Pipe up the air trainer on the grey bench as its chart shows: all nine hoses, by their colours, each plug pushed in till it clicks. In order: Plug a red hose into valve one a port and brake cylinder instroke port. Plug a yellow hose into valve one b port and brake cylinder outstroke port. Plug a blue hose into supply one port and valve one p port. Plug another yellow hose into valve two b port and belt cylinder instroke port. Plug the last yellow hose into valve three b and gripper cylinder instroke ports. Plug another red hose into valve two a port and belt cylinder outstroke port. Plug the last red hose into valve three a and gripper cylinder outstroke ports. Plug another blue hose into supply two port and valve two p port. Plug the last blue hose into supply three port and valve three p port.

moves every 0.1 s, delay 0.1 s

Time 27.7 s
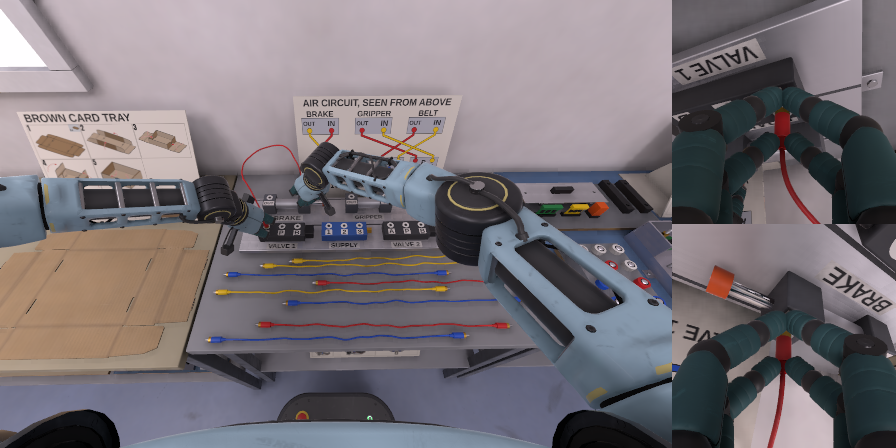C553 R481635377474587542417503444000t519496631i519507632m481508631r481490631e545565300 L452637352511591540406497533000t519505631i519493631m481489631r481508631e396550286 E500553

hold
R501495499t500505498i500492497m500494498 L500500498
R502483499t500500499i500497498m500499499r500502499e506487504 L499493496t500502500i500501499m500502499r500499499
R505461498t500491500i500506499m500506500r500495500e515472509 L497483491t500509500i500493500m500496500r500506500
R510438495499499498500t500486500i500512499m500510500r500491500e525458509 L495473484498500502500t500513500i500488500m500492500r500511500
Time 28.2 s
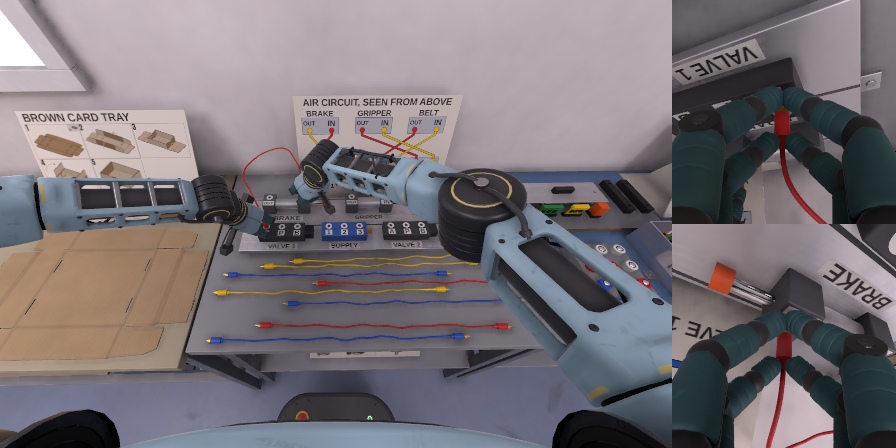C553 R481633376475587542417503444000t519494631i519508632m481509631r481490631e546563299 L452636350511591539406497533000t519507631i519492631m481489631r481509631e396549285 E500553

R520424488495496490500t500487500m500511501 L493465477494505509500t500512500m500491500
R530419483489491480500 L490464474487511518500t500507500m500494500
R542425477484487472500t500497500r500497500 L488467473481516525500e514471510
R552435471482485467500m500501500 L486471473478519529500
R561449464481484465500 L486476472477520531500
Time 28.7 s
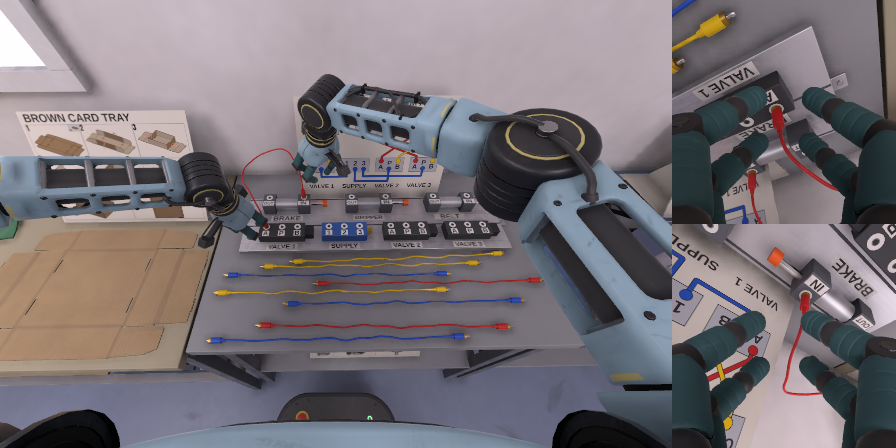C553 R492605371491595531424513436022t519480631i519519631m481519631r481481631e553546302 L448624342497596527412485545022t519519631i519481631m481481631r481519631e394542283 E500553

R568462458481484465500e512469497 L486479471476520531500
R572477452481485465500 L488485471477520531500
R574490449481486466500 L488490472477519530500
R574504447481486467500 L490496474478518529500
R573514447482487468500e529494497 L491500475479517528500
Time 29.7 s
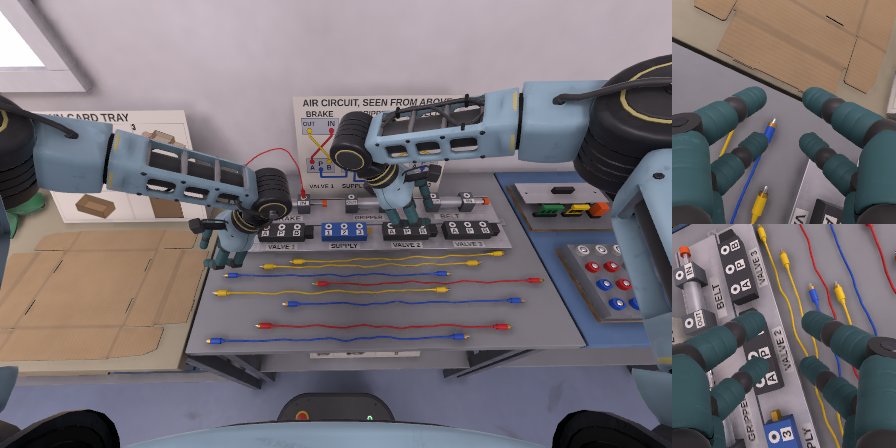C553 R546605332566575500476522405023t519480631i519519631m481519631r481481631e572533300 L437621320430571493467476591022t519520631i519481631m481481631r481519631e417536297 E500553

R544564452484487470500e485541508 L498530478481516525500
R533570457484487471500e471555508 L499537481482517525500e532526509
R524572464485488472500e462564504 L500541484483516523500e550550506
R513561474488490478500 L502538488487513519500
R506546484493493486500 L503531492491509513500
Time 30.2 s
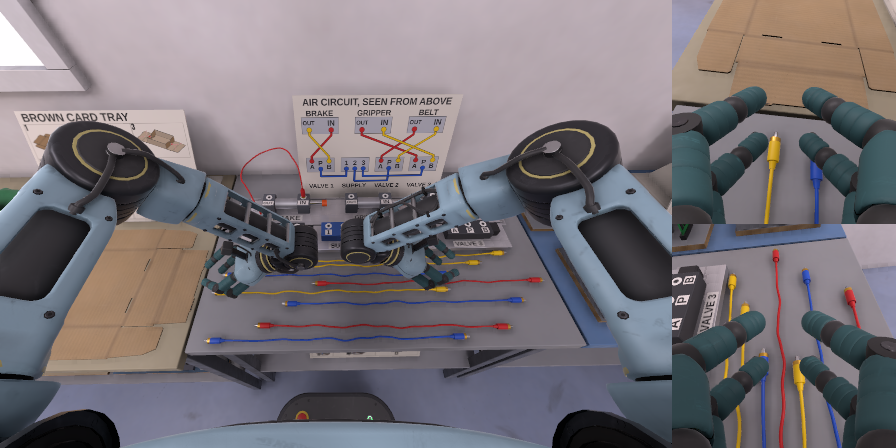C553 R561631316590543500498505400023t519480631i519519631m481519631r481481631e565550302 L435634313409542497494494600022t519520631i519481631m481481631r481519631e435550303 E500553

R502528491496496493500 L502519495
hold
hold
L500501499
L500500499500500500500
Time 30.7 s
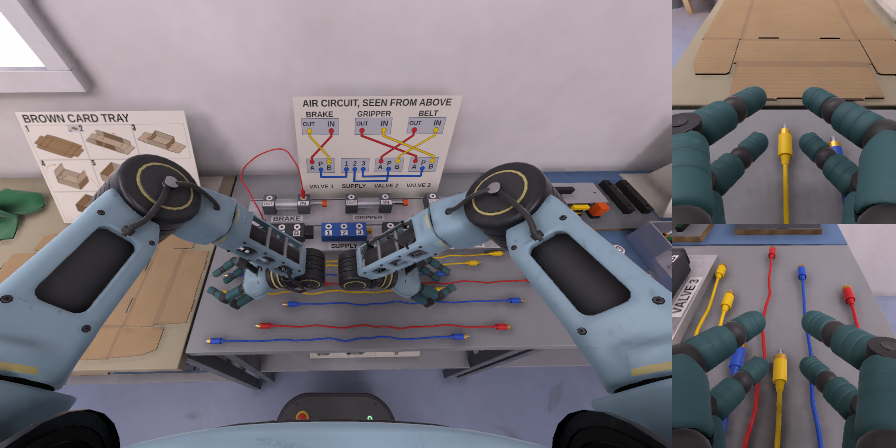C553 R562641313594534503503500400023t519480631i519519631m481519631r481481631e558562301 L436640312406534500500500600022t519520631i519481631m481481631r481519631e443560303 E500553

hold
hold
hold
R499500500
R499500501 L499500499
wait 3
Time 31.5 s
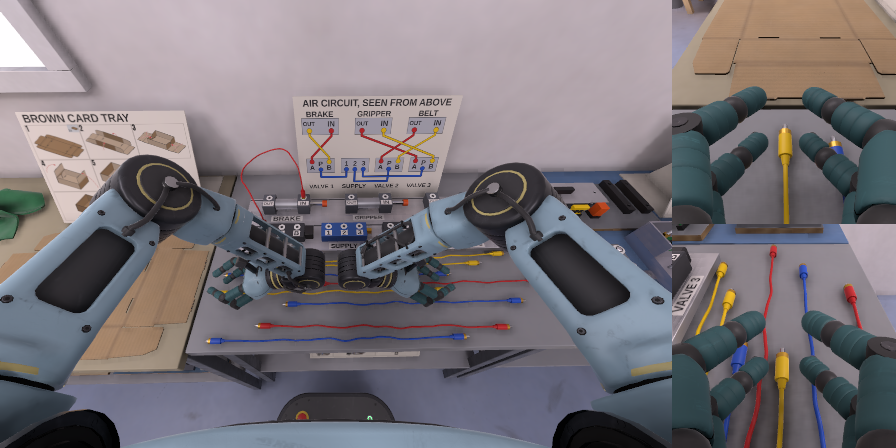C553 R562641313594534503503500400023t519480631i519519631m481519631r481481631e558563301 L436640312406534500500500600022t519520631i519481631m481481631r481519631e443560302 E500553

hold
R500503499t500502499i500498499m500497499r500502499 L500504500t500499499i500503499m500502499r500498499
R499508500500501500500t500504499i500494498m500493498r500506498 L500508501t500496499i500506498m500506498r500494498
R499513500t500501500i500499500m500498500r500502500 L500514501500499500500t500499500i500502500m500502500r500498500
R500516500500501500500t500503499i500496499m500495499r500504499 L500518500t500498500i500504499m500504499r500496499
R500515498t500502501i500499501m500500501r500501501 L500518499t500498501i500501501m500501501r500499501
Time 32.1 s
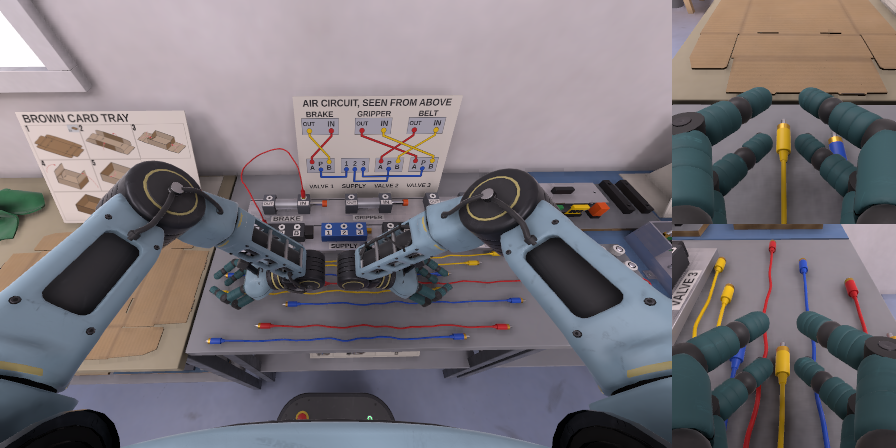C553 R562644314594534502502500400017t519483631i519516630m481515630r481484630e557565301 L436643312406534499499500600017t519517630i519484630m481484630r481516630e444562302 E500553

R500513497t500502500i500498500m500497500r500502500 L500515499t500499500i500503500m500502500r500498500
R500509496t500501501i500500501m500501501r500500501 L500510499t500499501i500500501m500500501r500500501
R500506496t500502499i500497499m500496499r500504499 L500506499t500498499i500504499m500503499r500497499
R500503497t500500501i500500501m500501501r500500501 Lt500501500i500499500m500499500r500501500
Rm500501500 Lt500499500r500501500
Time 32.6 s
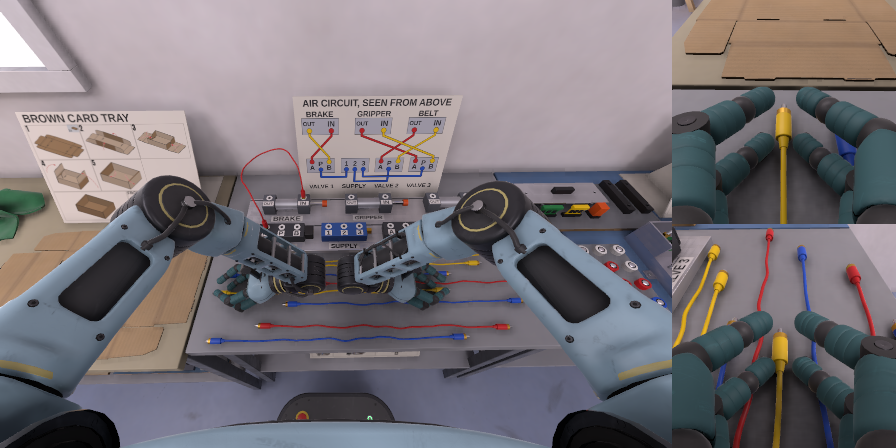C553 R562648313594534502502500400012t519486631i519514630m481513631r481486630e555569300 L436648312406534499499500600012t519515631i519487630m481485630r481514630e446567301 E500553

Rt500499501 Lt500500501i500498501m500499501r500501501
Rt500506499i500496500m500495500r500504500 Lt500496501i500503501m500503501r500497501
Rt500507499i500495500m500496500r500505500 Lt500495500
Ri500495500m500496500r500505500 Lt500494500i500505500m500504500r500496500
Rt500505500i500495500m500495500r500505500 Lt500494500i500505500m500506500r500494500
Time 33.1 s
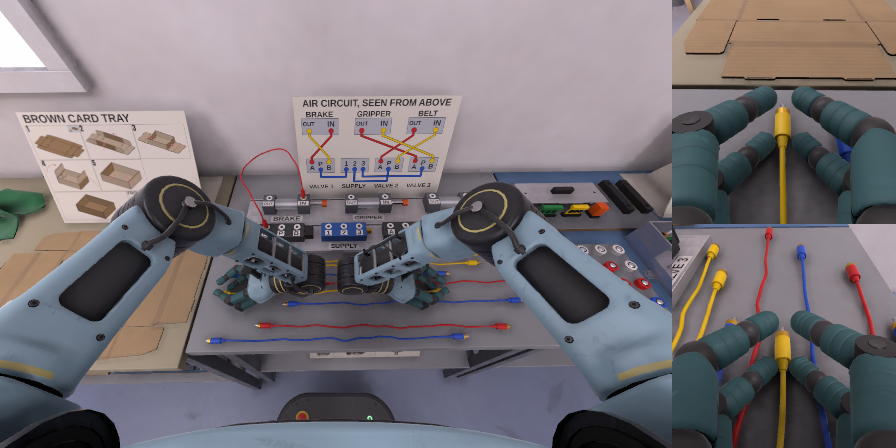C553 R562648313594534502502500400005t519490631i519511631m481511631r481488631e555569300 L436648313406534499499500600007t519512631i519488631m481486631r481514631e446567301 E500553

Rt500504500i500495500m500495500r500506500 Lt500495500i500505500
Rt500504500i500495500m500500499r500501499 Lt500495500i500505500m500506500r500494500
Rt500500499i500498499m500497498r500504498 Li500504500m500502499
Rt500502498i500495497m500493497r500508496 Lt500497498i500505498m500507497r500493497
Rt500502499m500493498r500507498 Lt500497498i500505497
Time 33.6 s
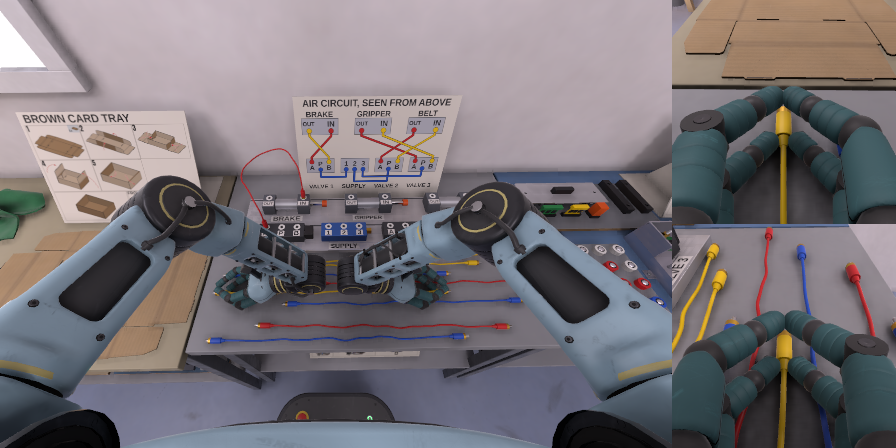C553 R562648313594534502502500400000t519493630i519507631m481510631r481490631e555569300 L436648313406534499499500600000t519506632i519493632m481489632r481511632e446567301 E500553

Rt500503499m500493498r500508497 Lt500495498i500507497m500508498r500492497
Lm500507498r500492497
hold
Lt500495498i500507497m500507497r500491497
L500500499500500500500
hold
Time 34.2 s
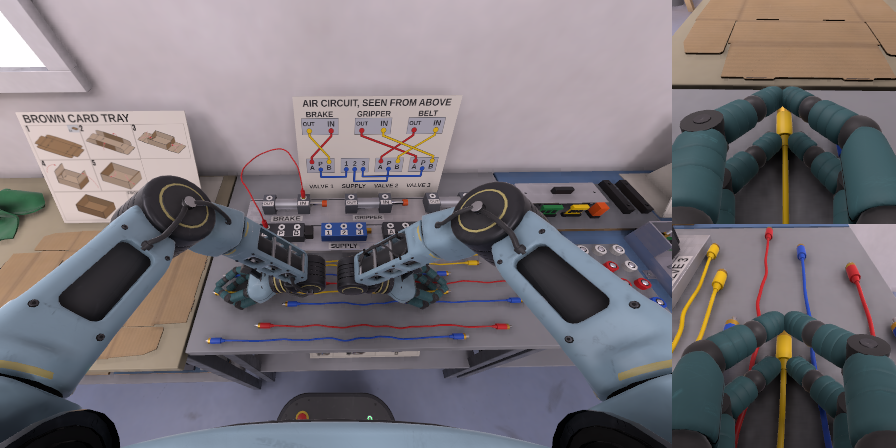C553 R562648313594534502502500400000t519494630i519507630m481509631r481490632e555569300 L436648313406534499499500600000t519505631i519493632m481491631r481511632e446567301 E500553

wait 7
Lt500498499i500505498m500505498r500493497
L499500499t500505499i500497499m500498499r500500498
L499501499t500512500i500490500m500491500r500507499
Lt500513500i500488500m500490500r500509500
Lm500489500r500510500
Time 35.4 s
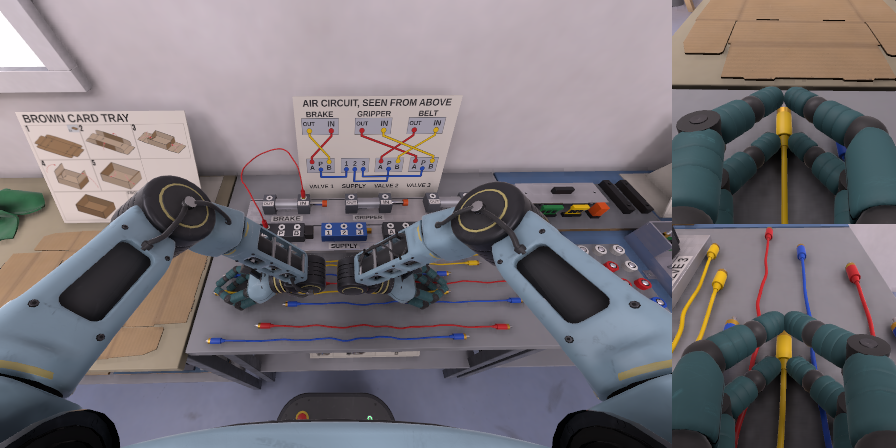C553 R562648313594534502502500400000t519494630i519507630m481509631r481490632e555569300 L436648313406534499499500600003t519510631i519490631m481489631r481511631e446567301 E500553

Lm500490500r500509500
Lm500492501r500507500
Lm500494501
L500497499m500495501r500504501
L500493499
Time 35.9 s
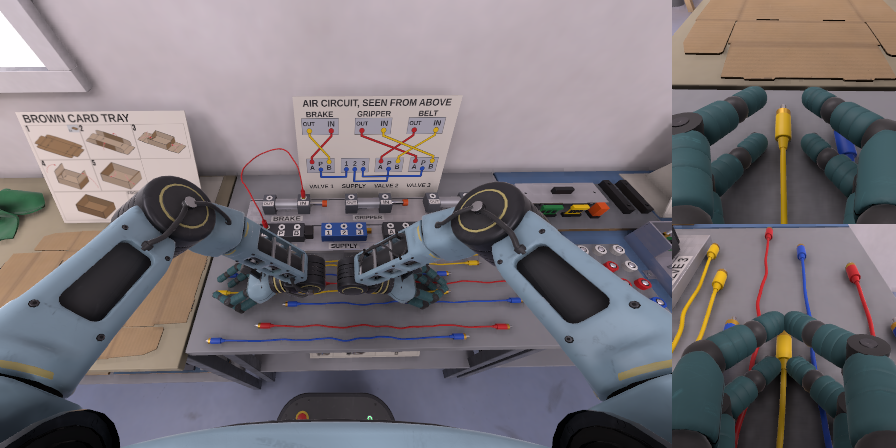C553 R562648313594534502502500400000t519494630i519507630m481509631r481490632e555569300 L436648313406534499499500600022t519519631i519481631m481480630r481521630e446567301 E500553

L500488499m500497501r500501501
L500485499m500502500r500497500
L500483499m500504500
L500483499
L500486499499500500500r500498500
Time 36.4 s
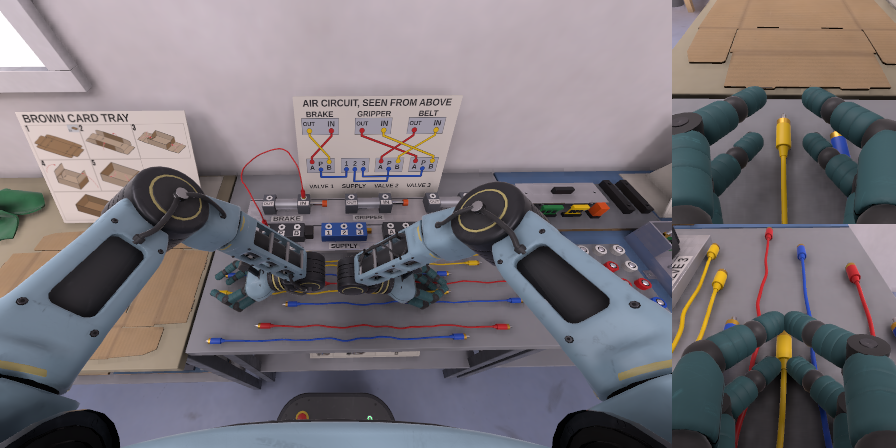C553 R562648313594534502502500400000t519494630i519507630m481509631r481490631e555569300 L436644313406534499499500600022t519519631i519481631m481478631r481521631e444563302 E500553

hold
hold
L500498499
hold
hold
L500500499t500498500i500502500m500501500r500498500
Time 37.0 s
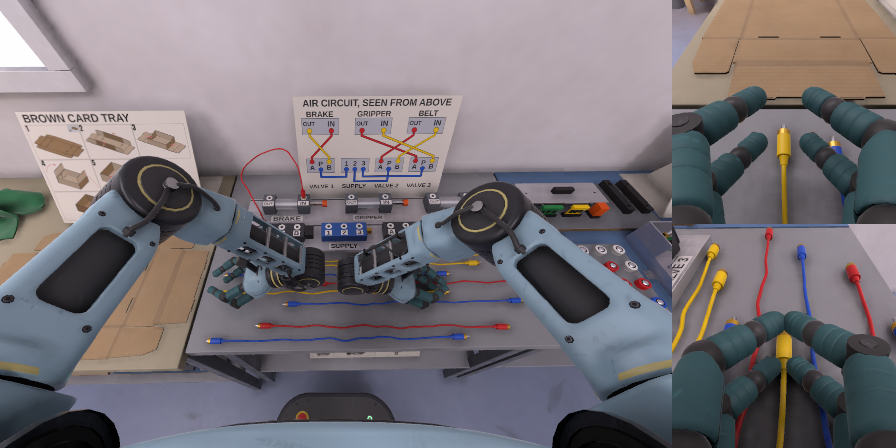C553 R562648313594534502502500400000t519494630i519507630m481509631r481490631e555569300 L436641312406534499499501600022t519519631i519481631m481480631r481520631e443560302 E500553

L500503499t500498499i500504499m500503499r500497499
L500508499501500500500t500496499i500507498m500506498r500494498
L500513499t500499499i500502499m500502499r500498499
L500517499t500497499i500505499m500504499r500495499
L501517499t500501500i500500501m500499500r500501500
L501515499t500498500i500504499m500503499r500497499
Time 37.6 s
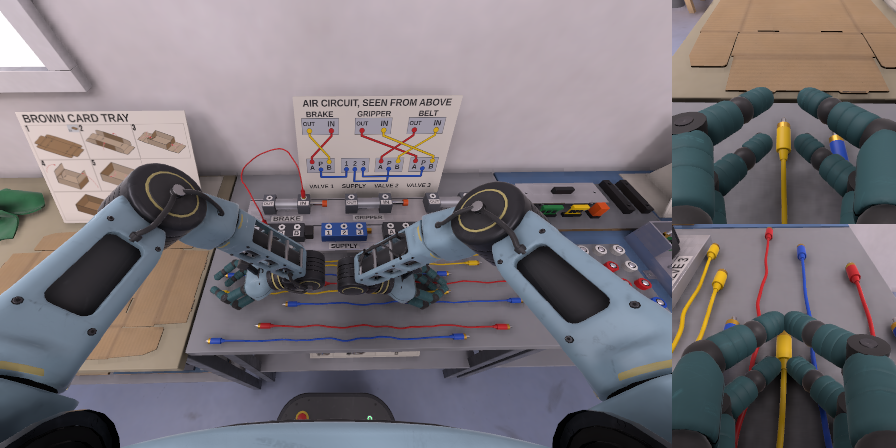C553 R562648313594534502502500400000t519494630i519507630m481509631r481490631e555569300 L436644313406534499499500600014t519516630i519486630m481484630r481515630e444563302 E500553

L500511499t500498500
L500507499m500503500
Lt500501500i500499500m500499501r500501501
Lt500499500i500502500m500502500r500498500
Li500503500
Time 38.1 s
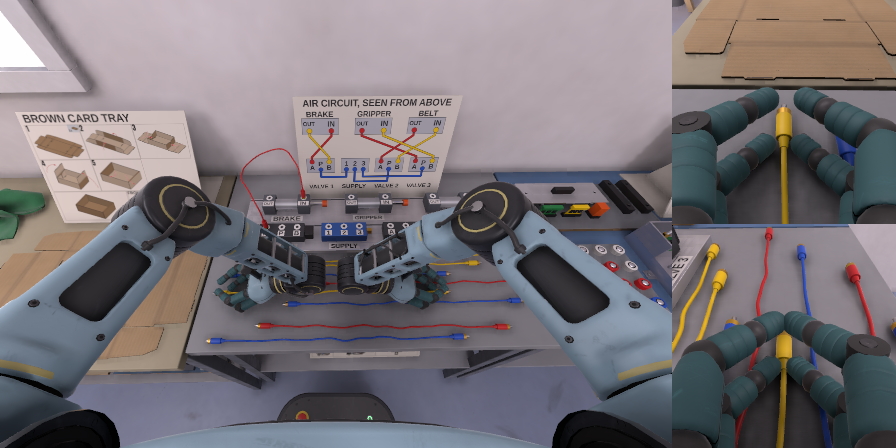C553 R562648313594534502502500400000t519494630i519507630m481509631r481490631e555569300 L436648312406534499499500600009t519514630i519489629m481486629r481513629e446567301 E500553

hold
Lt500499500i500503500m500502500r500497500
Lt500499500m500503500
Lt500499500
Lt500498499i500501499r500497499
Lt500498500i500502500m500504499r500497499
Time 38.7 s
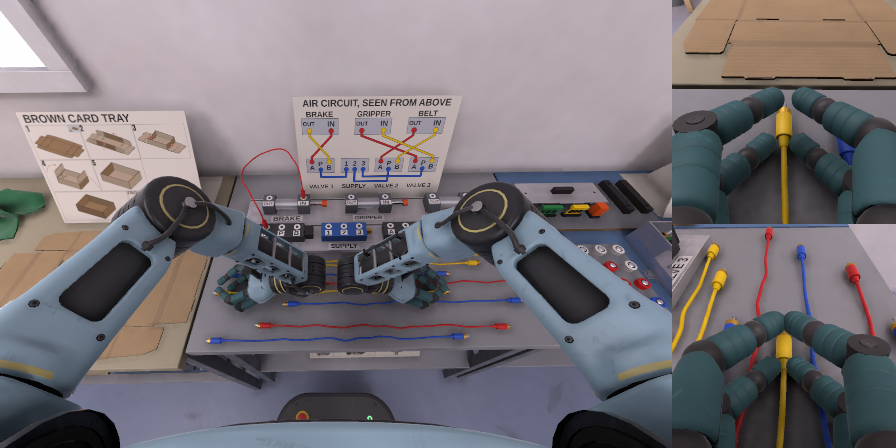C553 R562648313594534502502500400000t519494630i519507630m481509631r481490631e555569300 L436648313406534499499500600003t519512630i519492629m481487630r481512630e446567301 E500553

Lr500497499
Li500501500
Lt500499500i500501500m500504499r500498500
Lr500498500
Lt500499500i500501500m500505499r500498500
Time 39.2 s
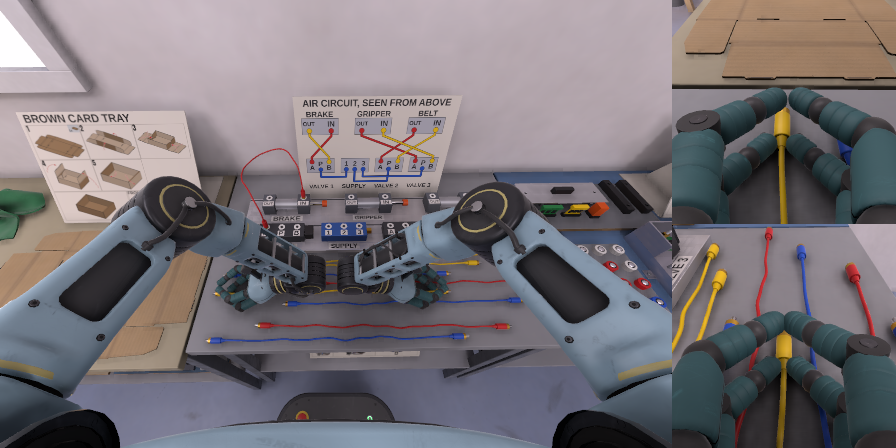C553 R562648313594534502502500400000t519494630i519507630m481509631r481490631e555569300 L436648313406534499499500600000t519510630i519494629m481487630r481509629e446567301 E500553

hold
Lt500499500i500501500
Li500502500r500497500
Li500502499r500497499
Lt500499499m500505498
hold
Lt500498500m500506499
